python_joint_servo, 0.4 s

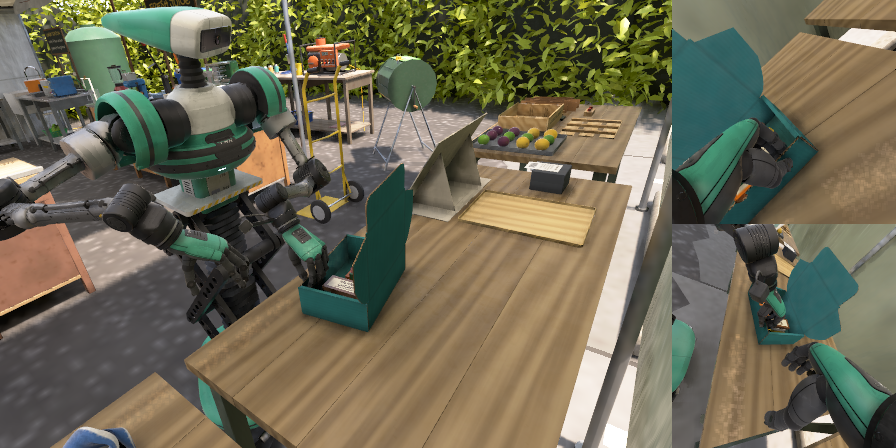R joints 9 76 -5 115 99 -66 -39, 417 -296 185, 0 -2 -100, 50 87 -1, 72, tips 15 4 125, 21 90 125, 4 91 125, -13 91 122, -27 91 108. L joints 37 6 -62 98 0 -90 61, 447 -82 65, 0 0 -100, -100 3 0, 0, tips 17 -45 122, 19 -57 125, 4 -54 124, -12 -52 120, -27 -54 109. Torso joints 287. Base. Camera 1019 -613 618, -58 67 -46, 78 62 -9
right.servo_j([0.165, 1.330, -0.092, 2.002, 1.720, -1.146, -0.674])
right.gripper.move(0.072)
right.move_thumb(0.015, 0.004, 0.125)
right.move_index(0.021, 0.090, 0.125)
right.move_middle(0.004, 0.091, 0.125)
right.move_ring(-0.013, 0.091, 0.122)
right.move_little(-0.027, 0.091, 0.108)
left.servo_j([0.653, 0.110, -1.078, 1.714, -0.001, -1.562, 1.058])
left.gripper.move(0.000)
left.move_thumb(0.017, -0.045, 0.122)
left.move_index(0.019, -0.057, 0.125)
left.move_middle(0.004, -0.054, 0.124)
left.move_ring(-0.012, -0.052, 0.120)
left.move_little(-0.027, -0.054, 0.109)
torso.move(0.287)
base.move(0.000, 0.000, 0.000)

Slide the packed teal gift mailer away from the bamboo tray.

right.servo_j([0.163, 1.330, -0.091, 2.002, 1.721, -1.145, -0.674])
right.move_thumb(0.015, 0.004, 0.124)
right.move_ring(-0.012, 0.091, 0.122)
right.move_little(-0.027, 0.092, 0.108)
left.servo_j([0.615, 0.179, -1.068, 1.813, 0.001, -1.585, 1.054])
left.move_thumb(0.020, -0.075, 0.104)
left.move_index(0.020, -0.033, 0.113)
left.move_middle(0.005, -0.045, 0.119)
left.move_ring(-0.012, -0.050, 0.120)
